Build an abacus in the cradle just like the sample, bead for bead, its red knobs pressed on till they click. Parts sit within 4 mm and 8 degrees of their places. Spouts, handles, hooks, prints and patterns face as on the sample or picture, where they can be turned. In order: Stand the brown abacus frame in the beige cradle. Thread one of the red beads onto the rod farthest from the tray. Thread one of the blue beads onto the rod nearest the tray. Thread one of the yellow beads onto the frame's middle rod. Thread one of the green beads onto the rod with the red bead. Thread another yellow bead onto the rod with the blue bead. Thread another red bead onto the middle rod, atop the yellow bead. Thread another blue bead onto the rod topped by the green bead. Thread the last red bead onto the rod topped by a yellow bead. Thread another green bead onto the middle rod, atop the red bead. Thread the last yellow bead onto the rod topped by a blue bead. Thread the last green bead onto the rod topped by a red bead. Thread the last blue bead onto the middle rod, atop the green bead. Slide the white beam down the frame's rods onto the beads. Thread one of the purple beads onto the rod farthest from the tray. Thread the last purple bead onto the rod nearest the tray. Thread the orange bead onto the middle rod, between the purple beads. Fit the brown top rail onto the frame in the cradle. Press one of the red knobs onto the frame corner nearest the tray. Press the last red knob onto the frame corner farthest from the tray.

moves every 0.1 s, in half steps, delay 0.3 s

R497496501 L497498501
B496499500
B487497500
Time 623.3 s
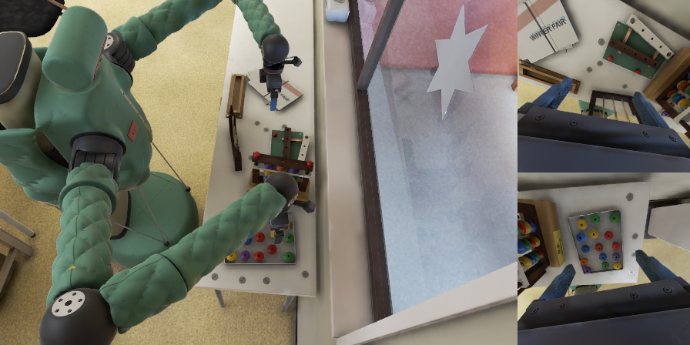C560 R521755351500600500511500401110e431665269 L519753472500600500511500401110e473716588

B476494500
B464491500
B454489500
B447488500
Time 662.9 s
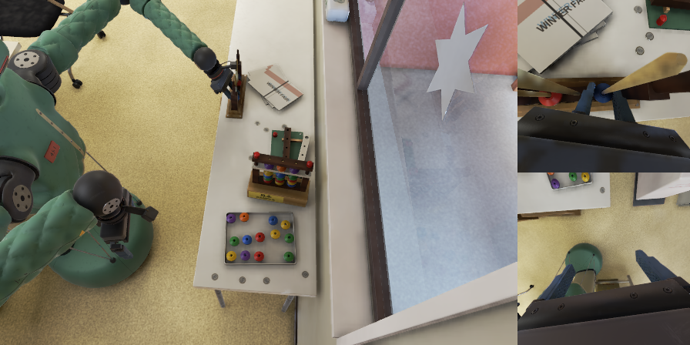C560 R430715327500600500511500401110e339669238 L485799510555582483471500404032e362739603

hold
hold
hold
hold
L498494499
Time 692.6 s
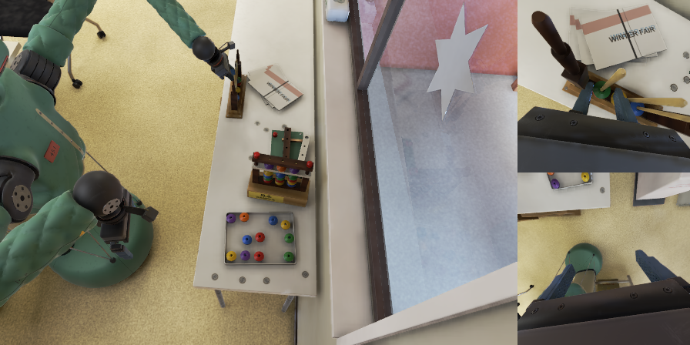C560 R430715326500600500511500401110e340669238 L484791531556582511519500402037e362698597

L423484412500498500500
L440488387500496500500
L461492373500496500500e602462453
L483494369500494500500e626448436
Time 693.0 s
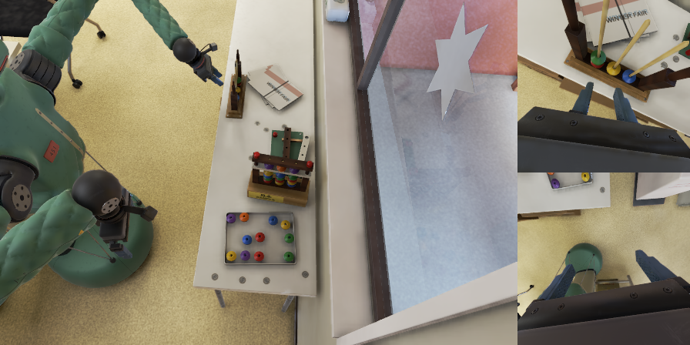C560 R429714327500600500511500401110e339669238 L466786521556582511519500402037e351712604

L498496369500494500500e640454418
L510498369499494502500e643462406
L518498370497494501500e638466394
L527500370498494499500e633476386
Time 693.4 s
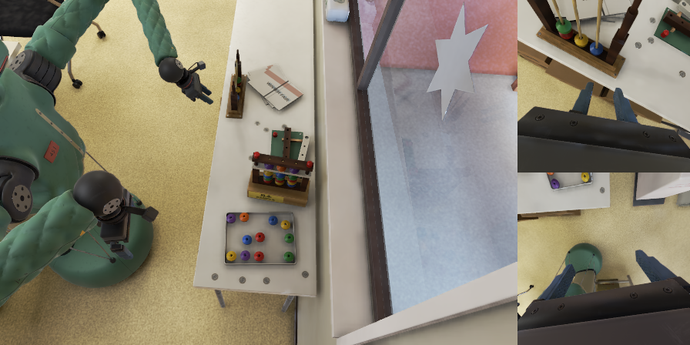C560 R430715326500600500511500401110e340669238 L460785493556582514523500403037e370704595

L532500377500492500500e622486382
L538500376500494500500e613492377
L538500378498494499500e599498377
L542500380498494499500e589502377
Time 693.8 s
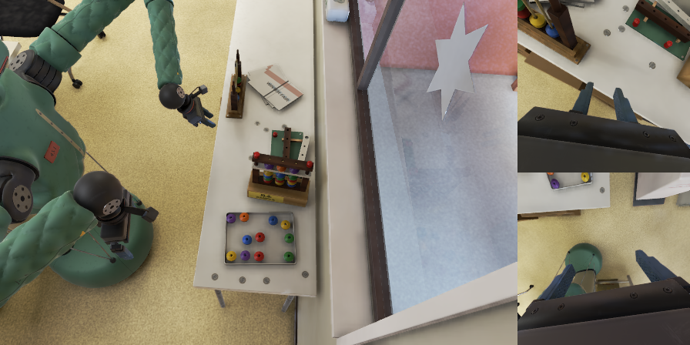C560 R430715326500600500511500401110e340669238 L465785464555582516528500404037e400697572

L544502381500494500500e581508375
L547502378500494500500e573514371
L549502379498494499500e564518373
L553502381499494497500e555520376
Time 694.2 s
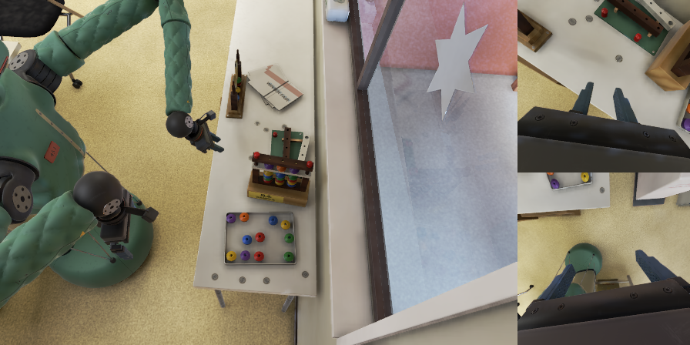C560 R430715326500600500511500401110e340668238 L474786437554582519533500406037e422694545

L556500387499494497500e547524378
L560502389498494499500e541528377
L568502391498494499500e534532378
L576504397500494500500e528536382
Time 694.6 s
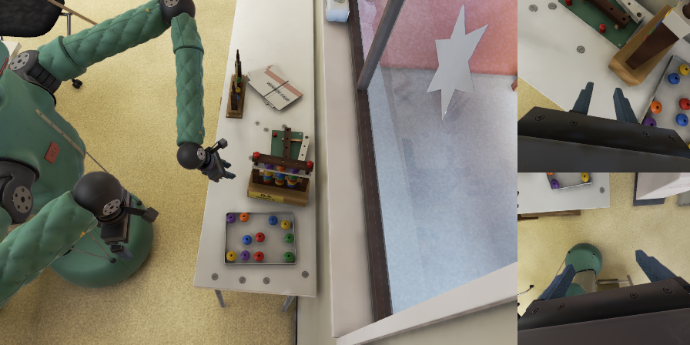C560 R430715326500600500511500401110e339668238 L486787409553582522538500408037e436697517

L583506405501494498500e523544382
L593504417499496497500e517544390
L602506430499496497500e512548396
L604506453e508550412
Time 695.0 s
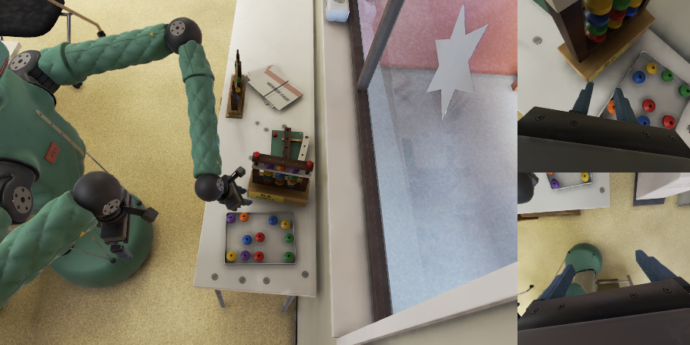C560 R430715326500600500511500401110e339668239 L502789385551582525543501410037e444702491

L600510474498498499500e505550427
L584516493
L558524500
L534526504
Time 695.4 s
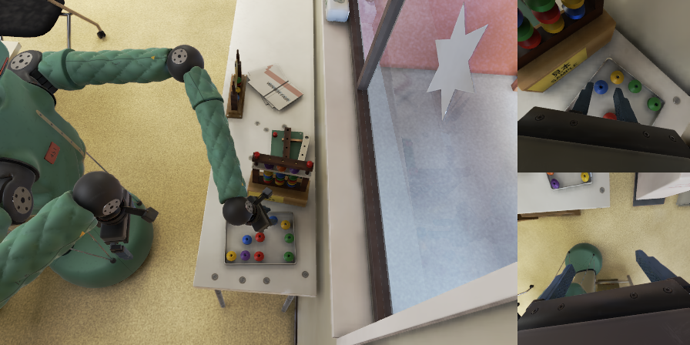C560 R430715326500600500511500401110e339668239 L524792370550582527547501411037e446711469

L515522505
L503512504
hold
hold
